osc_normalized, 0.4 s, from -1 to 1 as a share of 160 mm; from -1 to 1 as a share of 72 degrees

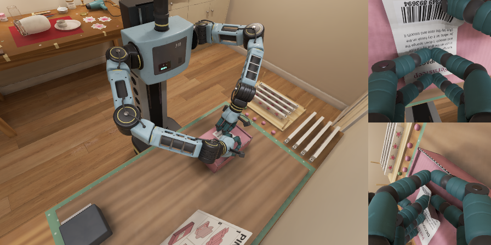R 582 3 117, 5 85 -53, 40 -50 -77, 0, tips 19 -5 131, 19 8 131, -19 8 131, -19 -6 131. L 494 25 97, 0 -29 -96, -3 -96 29, 0, tips 19 7 130, 19 -5 129, -19 -2 129, -19 10 130. Base. Camera 741 -487 782, -45 45 -77, 65 76 6

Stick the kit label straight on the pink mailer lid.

[0.000, 0.000, 0.000, 0.000, 0.000, 0.000, 1.00, 0.000, 0.000, 0.000, 0.000, 0.000, 0.000, 0.000, 0.000, 0.000, 0.000, 0.000, 0.000, 0.002, 0.000, -0.014, 0.000, 0.000, 0.000, 1.00, 0.000, 0.000, 0.000, 0.000, 0.000, 0.000, 0.000, -0.006, -0.001, 0.000, 0.000, 0.000, 0.000, 0.000, 0.000]
